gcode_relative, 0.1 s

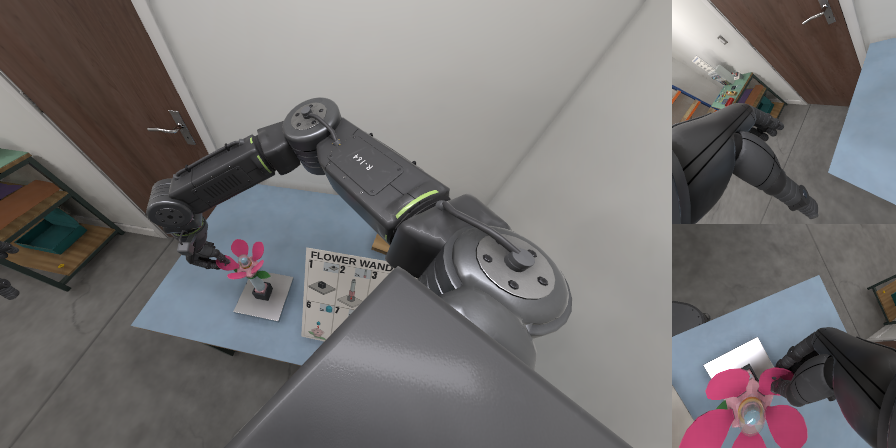R 499 -43 242, -33 -46 -83, 46 69 -56, 0, tips 12 33 104, 19 45 105, 5 45 105, -9 36 47, -18 35 43. L 575 199 425, 0 0 -100, -100 0 0, 81, tips 13 10 103, 18 -89 104, 3 -90 105, -11 -90 102, -24 -88 86. Base. Head -44 51. Camera 109 -51 740, 44 -44 -78, -70 -72 0

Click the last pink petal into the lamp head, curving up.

T1 G91 G1 X-1.5 Y-2.0 Z-0.8
